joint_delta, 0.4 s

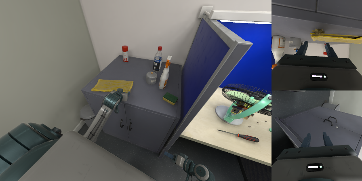R joints -19 -1 112 45 -78 -6, 366 -88 715, 24 70 -67, -14 71 70, 42. L joints -1 17 131 -2 -72 22, 547 334 956, 84 18 -51, -21 98 0, 62. Torso joints 751. Camera 126 36 1465, 65 31 -69, 43 -90 0

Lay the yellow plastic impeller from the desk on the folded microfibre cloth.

R501500499500500500500 L383469473336808589500
